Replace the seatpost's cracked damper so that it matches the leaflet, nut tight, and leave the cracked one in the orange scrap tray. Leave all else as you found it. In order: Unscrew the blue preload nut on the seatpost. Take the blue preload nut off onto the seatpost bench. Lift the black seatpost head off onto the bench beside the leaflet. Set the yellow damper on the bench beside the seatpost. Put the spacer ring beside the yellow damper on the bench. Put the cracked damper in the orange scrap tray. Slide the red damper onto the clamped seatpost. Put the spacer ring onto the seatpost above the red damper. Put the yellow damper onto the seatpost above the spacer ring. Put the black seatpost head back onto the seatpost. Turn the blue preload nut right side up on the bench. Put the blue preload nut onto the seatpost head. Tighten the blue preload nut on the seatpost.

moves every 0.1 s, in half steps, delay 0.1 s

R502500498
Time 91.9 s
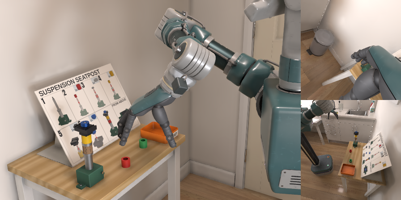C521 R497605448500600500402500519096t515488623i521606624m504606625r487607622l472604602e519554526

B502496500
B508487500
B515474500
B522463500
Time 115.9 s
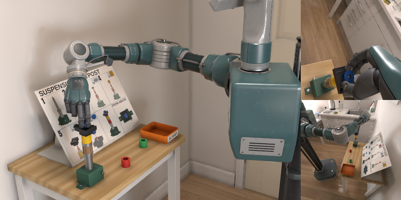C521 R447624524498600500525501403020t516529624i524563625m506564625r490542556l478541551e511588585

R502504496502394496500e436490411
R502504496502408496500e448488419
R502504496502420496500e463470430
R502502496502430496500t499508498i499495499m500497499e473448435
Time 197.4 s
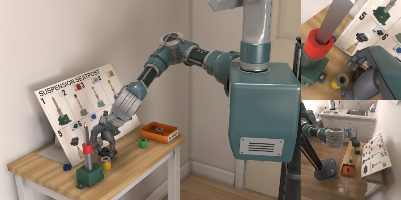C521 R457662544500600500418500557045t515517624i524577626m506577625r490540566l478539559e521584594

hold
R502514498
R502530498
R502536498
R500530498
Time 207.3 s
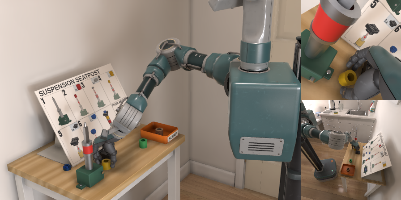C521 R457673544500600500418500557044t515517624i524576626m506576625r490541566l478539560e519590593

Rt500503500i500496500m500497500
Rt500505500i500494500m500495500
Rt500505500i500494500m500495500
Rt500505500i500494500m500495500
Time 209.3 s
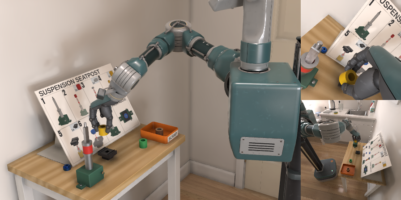C521 R457637544500600500418500557024t515526624i524564626m506566625r490541558l479540553e526573595

R485404469t502514497r500501499l500501499e489458477
R472420449e470458463
R463438434e454462448
R461458428
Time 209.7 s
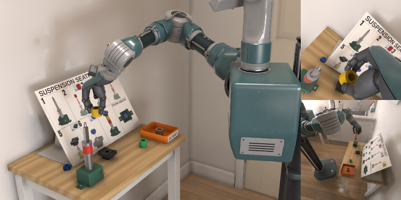C521 R452619536500600500418500557024t515526624i524564626m506566625r490542557l478541551e524564590

R467476434500502502500
R478502457
R489522477
R498520492
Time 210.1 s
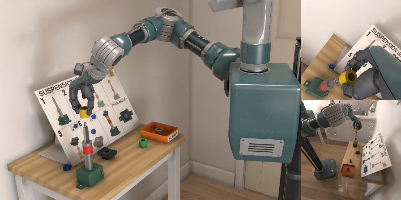C521 R446616525500600500418500557024t515526624i524564626m506566625r490542557l478541551e514560580

hold
hold
hold
hold
R500508496
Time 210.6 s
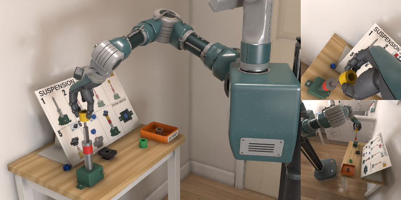C521 R446618524500600500418500557024t515526624i524564626m506566625r490542557l478541551e513561579

R502518496
R502524496
R502524498
R502522498
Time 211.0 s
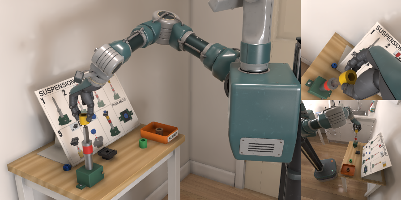C521 R446621524500600500418500557024t515526624i524564626m506566625r490542557l478541551e512563579

R502518498e498504500
R502510496
hold
hold
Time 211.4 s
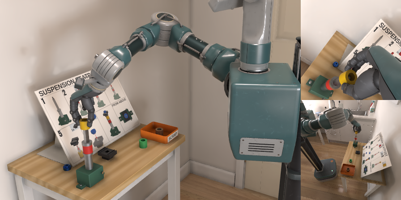C521 R446625524500600500418500557024t515526625i524564626m506566625r490542557l478541551e511564579

hold
R502518498
R502536498
R502548498
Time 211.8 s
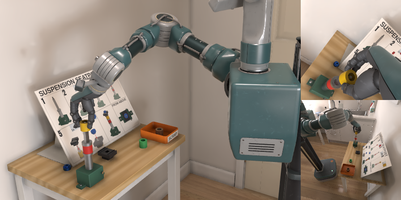C521 R446628524500600500418500557024t515526625i524564626m506566625r490542557l478541551e511564579

R502546498
R502538498500498500500
R502526498t502510497i499495498m500495498r500501499
R502512498t501504499i500498499m500498499r500500499
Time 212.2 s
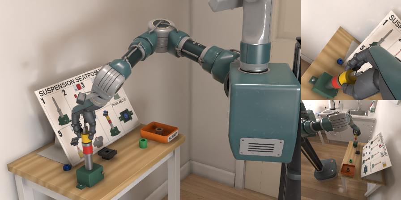C521 R446636524500600500418500557024t515526624i524564626m506566625r490542557l478541551e509569579

Rt500499500i500501500m500501500r500499500
Rt500499500i500501500m500502500
Rt500498500i500502500m500502500
Rt500498500i500502500m500503500r500501500
Rt500495500i500507500m500505500r500500501l500499501
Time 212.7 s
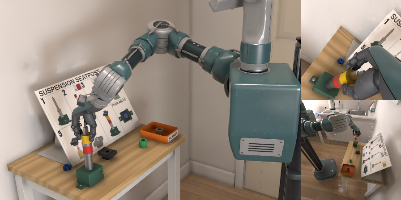C521 R446637524500600500418500557029t515523624i524566626m506568625r490542556l478541551e509570579

Rt500495500i500509500m500506500r500500504l501498503
Rt500497500r500499503l500499505
Ri499503500r500499506l500499504
hold
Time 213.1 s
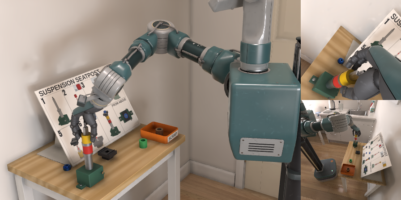C521 R446637524500600500418500557041t515519624i524575626m506574625r490541560l479539554e509570579

Rr500499504l500500502
Rl501500502
Rr499500502
Rl500500502
R500494498r500500501e500494498
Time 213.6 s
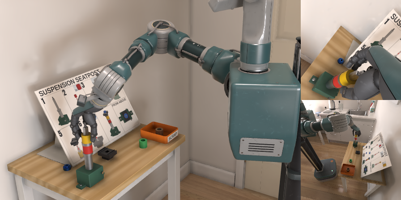C521 R446637524500600500418500557041t515518624i523575626m506575625r490540565l479539558e509570579

R500470498l500500501e506480498
R502442498
R502420498
R502416498t500498500i500502500m500503500
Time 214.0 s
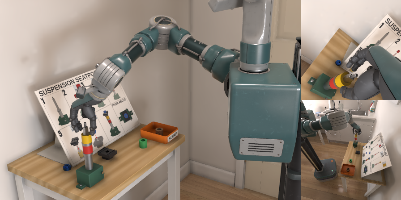C521 R446629524500600500418500557041t515518624i523575626m506575625r490540566l478539560e510567579

R504436504t500492500i500508500m500508500
R505466514t500488500i500512500m500512500
R511508533t500490500e521504525
R516546549e526522537
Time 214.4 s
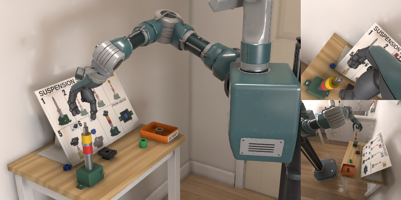C521 R447619528500600500418500557063t515508624i523586626m507586625r490540566l478539560e515562582

R519570561e532536546
R521578567
R521578567500498500500
R521580567
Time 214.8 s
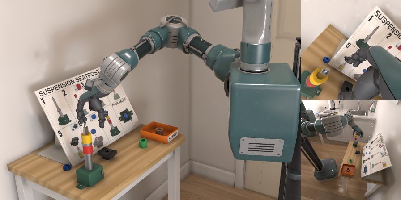C521 R450633540500600500418500557066t515506624i523587626m507587625r490540566l478539560e521568590

R521580567
R523580567502498500500e544538536
R523580565
R519578559
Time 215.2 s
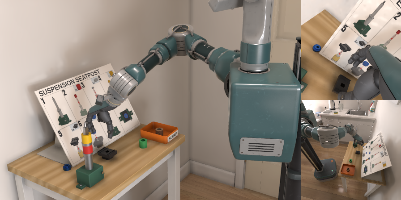C521 R454651555500600500417500555066t515506624i523587626m507587625r490540566l478539560e529578598

R512572539500500500500
R507558516
R504532502
R502510498
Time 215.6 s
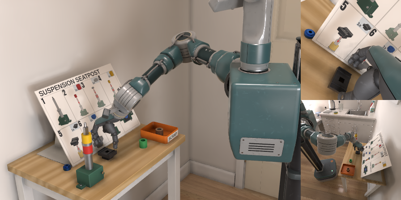C521 R456665562500600500417500555066t515506624i523587626m506587625r490540566l478539560e534585602

hold
hold
R500514498e494502498
R500532498e492508498
R502540498e492514498
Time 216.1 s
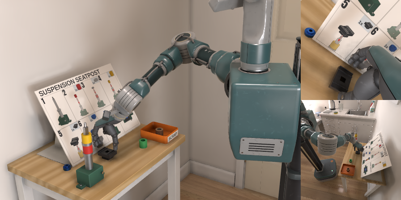C521 R456666562500600500417500555066t515506624i523587626m506587625r490540566l478539560e533586602

R502534498
R500518498
hold
hold
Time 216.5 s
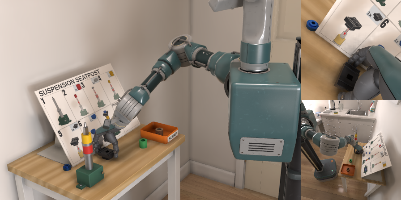C521 R456673562500600500417500555066t515506624i523587626m506587625r490540566l478539560e531589601

Rt500503500i500498500m500497500
R502498498t500505500i500496500m500495500
Rt500505500i500496500m500495500
Rt500505500i500496500m500495500
Rt500504500i500496500m500495500
